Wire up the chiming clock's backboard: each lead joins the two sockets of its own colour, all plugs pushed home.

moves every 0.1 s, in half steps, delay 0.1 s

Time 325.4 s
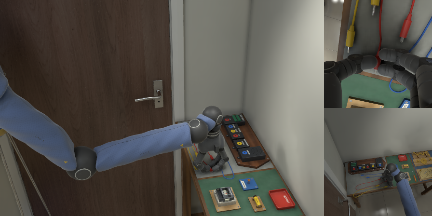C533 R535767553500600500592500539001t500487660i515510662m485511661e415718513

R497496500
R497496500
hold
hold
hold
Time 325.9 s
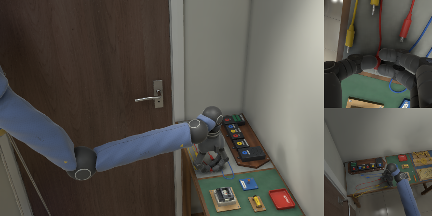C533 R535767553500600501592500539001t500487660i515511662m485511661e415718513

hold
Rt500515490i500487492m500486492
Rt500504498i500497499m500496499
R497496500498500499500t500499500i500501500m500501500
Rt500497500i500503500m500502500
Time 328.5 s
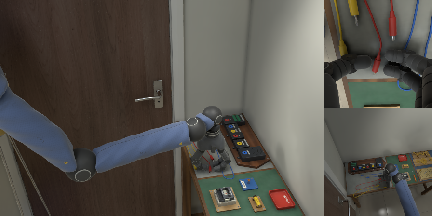C533 R535768555500600500600500507020t500478659i515521660m485521660e415718511

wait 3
Rt500506500i500496500m500496500
Rt500507500i500495500m500495500
R496498502i500495500m500495500
Rt500504500i500495500m500495500
Rt500503500i500495500m500495500
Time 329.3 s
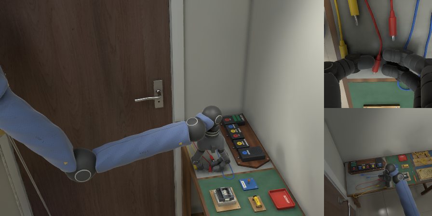C533 R535768555500600500600500508009t500484659i515516660m485516660e414719511

Rt500503500i500495500m500495500
Rt500499500i500495500m500495500
Rt500503497i500496498m500497498
Rt500512492i500490494m500490494
Rt500517489i500487492m500488492
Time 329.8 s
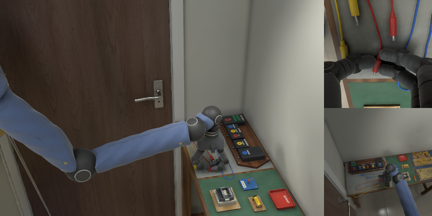C533 R535768555500600500600500508003t500485659i515511660m485511660e414719511

Rt500514492i500490494m500490494
Rm500490495
Ri500490494
Ri500489494m500489494
Rt500514492m500488494
R499496502
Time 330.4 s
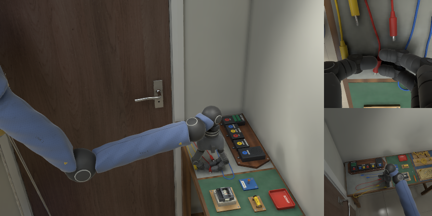C533 R535768555500600500600500508001t500487658i515511660m485511660e414719511

R499486502t500515490i500488493m500487493
R497476500
R498458503501502496500t500516489i500486492m500486492
R498440512503508490500
R500428526512516479500
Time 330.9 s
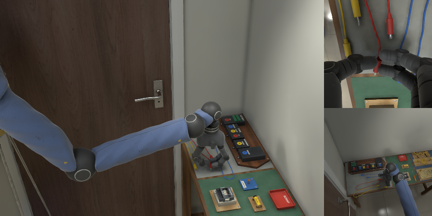C533 R536760556504600502600496505001t500488658i515510660m485511660e413719512

R503424541518524468500t500517489i500486492m500485492
R507436552521528463500
R511450557523528462500t500518488i500485491m500484491
R511462560527526463500
R514468565530524462500t500519487i500484491
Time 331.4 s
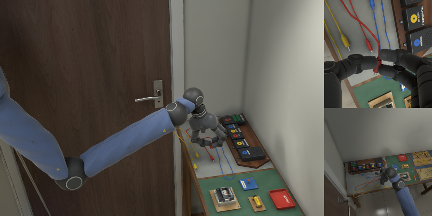C533 R539744570538591516591467477001t500488659i515510660m485511660e405725504

R515474568531524464500
R514480570536524465500t500520486i500483490m500483490
R514486572539522464500
R514488572537520466500e492506468
R518492573537518466500e488506493
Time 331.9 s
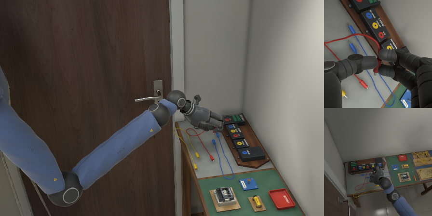C533 R545738589568567529569453445000t500488659i515510660m485511660e403727490

R520494575540516466500e475508521
R520500575542514467500e470508540
R520502575542512467500e472504552
R521508576543512468500e479500562
R524512576543510468500
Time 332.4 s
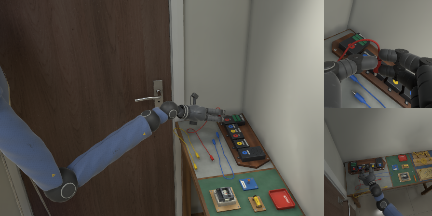C533 R552737610587531538548463420000t500488659i515510660m485511660e397728501

R527518578543506468500
R529524576542504470500
R527526565533502478500
R526530551521500486500
R519524533511500493500
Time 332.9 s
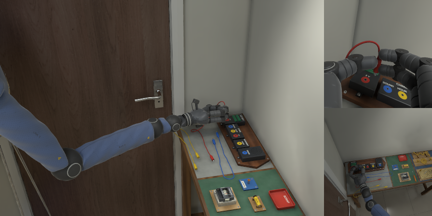C533 R561744628592498539538482409000t500488659i515510660m485511660e401722522

R510518516
R502508507
hold
hold
hold
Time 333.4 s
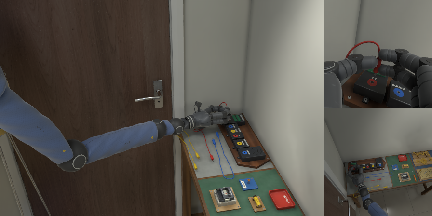C533 R563746630592497539538483409000t500488659i515510660m485511660e403720526

R499498502
R497502500
R497506500503500502500
R496508502
R494508501502500504500
R496508499502500504500
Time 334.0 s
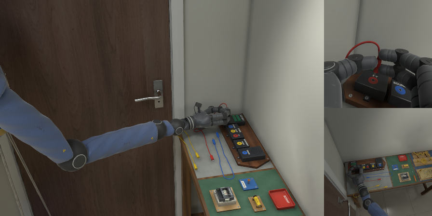C533 R562748631592498539538484409000t500488659i515510660m485511660e403720526

R497508500
R499508502
R500506503
R503502502
R503504502
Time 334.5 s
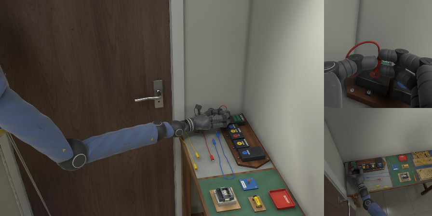C533 R563751631592499539538486409000t500488659i515510660m485511660e404719528

R499506502
R496506502
R497510500
hold
R496508499t500521485m500482489
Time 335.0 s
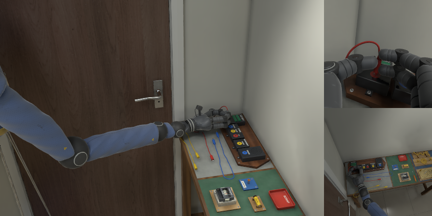C533 R563753631592498539538486409000t500488659i515510660m485511661e405718529

hold
hold
R496504499
R496508499
R494512498
R494514498
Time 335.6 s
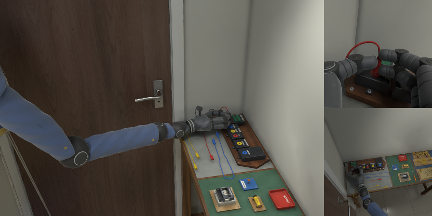C533 R563753631592498539538486409000t500488659i515510660m485511661e405718529

R493514499
R493514499
R493518499
R492522497
R492526497
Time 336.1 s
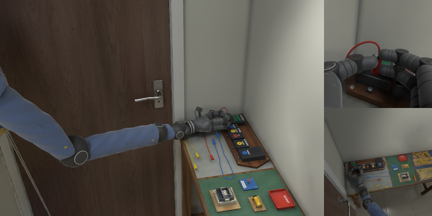C533 R563754631592498539538486409000t500488659i515510660m485512661e405717530

R492530497
R491534498
R491538498
R490540497
R499500502500500500500i500481489m500481489
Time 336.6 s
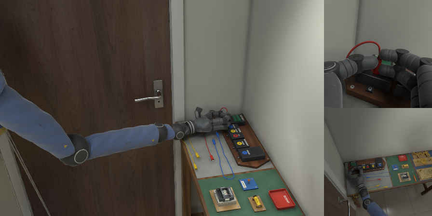C533 R563754631592497539538486409000t500489659i515511661m485512661e406716531

R497500500499500502500
R497500500
hold
hold
hold
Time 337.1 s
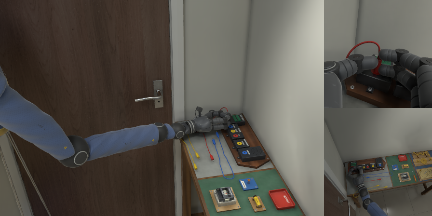C533 R563754631592498539538486409000t500488659i515511660m485512661e405718529

R497496500
hold
hold
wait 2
Rt500517487i500486491m500485490
Rt500505495i500497496m500496496
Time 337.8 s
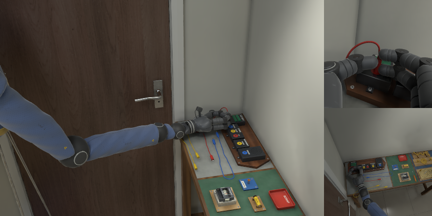C533 R563754631592498539538486409000t500488659i515510660m485512661e404718529

Rt500493499i500507499m500506499
Rt500490500i500510500m500509500
Rt500489501i500511501m500510500
Rt500494500i500506500m500506500
Rt500498500i500502500m500502500
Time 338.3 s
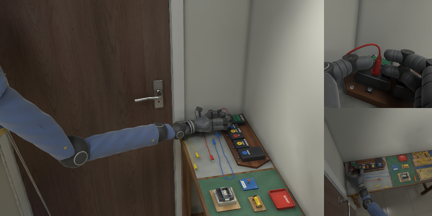C533 R563754631592498539538486409021t500478659i515521660m485521660e404718529

Rm500499500
Ri500499500m500499500
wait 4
R496496502499500502500
hold
hold
hold
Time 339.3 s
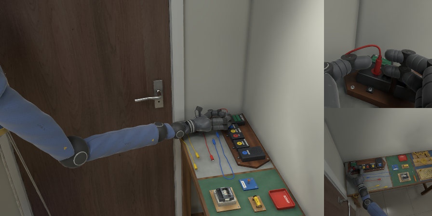C533 R563754631592499539538486409020t500478659i515520660m485521660e404718529

R487498494
R475500490
R461498484500500503500
R454492484497500508500
R461492484488500524500
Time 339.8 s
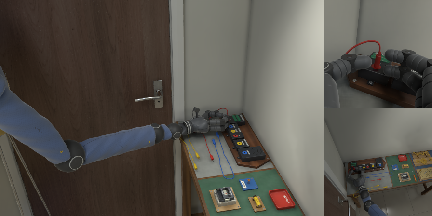C533 R557754628592501539539487409020t500478659i515520660m485521660e396723524

R474488487486500540500e479516478
R484486488493502548500e502506481
R487492487504506549500e512498494
R490490487511512550500e520490503
R492490488514516550500e524486514
